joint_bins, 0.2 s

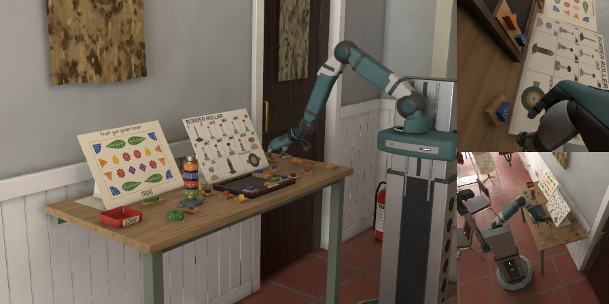R joints 83 49 111 -34 -57, 117 -608 72, -44 -52 -73, 76 -65 1, 16, tips 15 25 124, 15 69 125, 7 43 74. Torso joints 736. Base. Camera 2180 890 674, -74 -64 -23, -66 76 0

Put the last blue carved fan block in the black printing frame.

126 134 129 119 123 93 128 118 128 128 139 128 128 128 128 128 128 128 128
